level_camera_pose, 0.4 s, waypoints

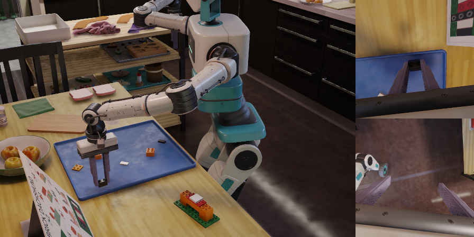R -30 705 2265, 0 100 0, -9 0 100, 128. L -282 875 1227, 0 100 0, -88 0 -48, 30. Base. Camera 1682, -1 46 89, 100 2 0
R493676816500600500491500600128 L430719557500600500412500452030 B500500500

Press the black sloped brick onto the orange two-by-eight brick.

L447709549500600500413500451000
